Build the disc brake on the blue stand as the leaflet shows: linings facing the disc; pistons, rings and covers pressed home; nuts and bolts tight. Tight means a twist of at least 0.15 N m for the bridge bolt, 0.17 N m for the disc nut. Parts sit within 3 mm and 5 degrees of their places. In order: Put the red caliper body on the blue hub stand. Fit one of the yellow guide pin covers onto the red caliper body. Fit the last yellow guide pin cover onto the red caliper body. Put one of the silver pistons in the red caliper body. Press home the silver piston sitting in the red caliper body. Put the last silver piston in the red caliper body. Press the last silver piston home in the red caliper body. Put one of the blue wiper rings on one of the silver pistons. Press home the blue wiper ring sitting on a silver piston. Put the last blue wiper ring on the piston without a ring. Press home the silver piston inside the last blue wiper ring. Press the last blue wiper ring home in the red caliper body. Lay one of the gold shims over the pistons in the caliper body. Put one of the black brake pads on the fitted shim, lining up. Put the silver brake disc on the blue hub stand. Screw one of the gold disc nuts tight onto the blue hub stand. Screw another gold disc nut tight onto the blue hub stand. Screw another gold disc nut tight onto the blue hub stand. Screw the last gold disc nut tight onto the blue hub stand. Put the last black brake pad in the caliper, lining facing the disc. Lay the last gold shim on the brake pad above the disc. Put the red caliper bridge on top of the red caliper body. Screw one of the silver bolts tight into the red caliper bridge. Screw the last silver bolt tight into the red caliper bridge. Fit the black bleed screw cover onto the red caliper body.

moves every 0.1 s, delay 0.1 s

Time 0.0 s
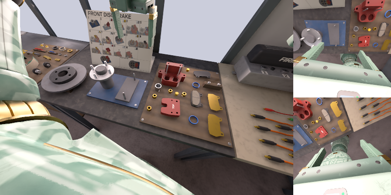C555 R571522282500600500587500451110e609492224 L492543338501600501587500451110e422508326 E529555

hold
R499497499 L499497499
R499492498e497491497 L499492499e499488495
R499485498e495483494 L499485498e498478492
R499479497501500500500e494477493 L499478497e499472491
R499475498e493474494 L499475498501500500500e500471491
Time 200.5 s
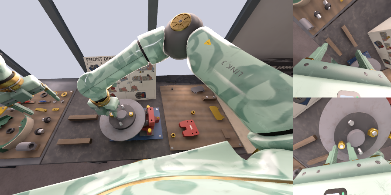C554 R457616305500600500600500497030e523530312 L391594306500600500573500569089e366537237 E488554

R500500500500440501500
R500500500501440501500
R500500500501441501500
R500499500500441501500
R500499500500440501500
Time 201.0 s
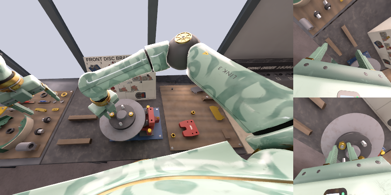C554 R457616305500600500558500582030e526540314 L391594306500600500573500569089e366537237 E488554

R500500500500440501500
R500500499501441501500
R500500499501441501500
R500499499501440501500
R500499500501440500500
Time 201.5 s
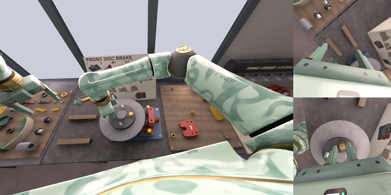C554 R457616305499600500445500584030e529549314 L391594306500600500573500569089e366537237 E488554

R500500500501441500500
R500500500500441501500
R500500500500440501500
R501500500501440501500
R501500500501441501500
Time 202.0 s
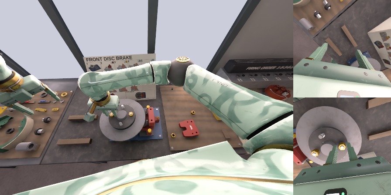C554 R457616305500600500400500501030e529557313 L391594306500600500573500569089e366537237 E488554

R500499500501441501500
R500499500501441500500
R500500500501443500500
R500500500500449501500
R500500500500466501500
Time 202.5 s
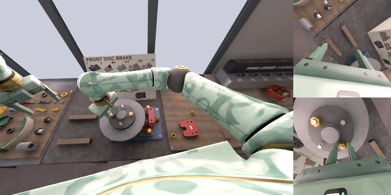C554 R457616305500600500462500408030e530563312 L391594306500600500573500569089e366537237 E488554

R501500500500483500470
hold
R500499499
hold
R500499500501504500500
